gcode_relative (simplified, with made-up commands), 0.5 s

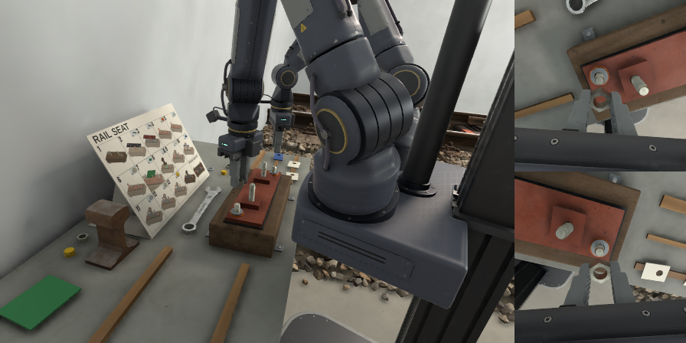R 390 -167 183, 0 0 -100, 65 -76 0, 23. L 337 113 183, 0 0 -100, -8 -100 0, 23. Base. Camera -42 660 514, 47 -78 -42, -84 -54 8

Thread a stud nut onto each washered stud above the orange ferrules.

T1 G91 G1 X0.0 Y1.1 Z-52.9 A0.0 B-0.1 C0.0 S0.0
T2 G91 G1 X1.5 Y1.3 Z-52.7 A0.0 B0.0 C0.0 S0.0
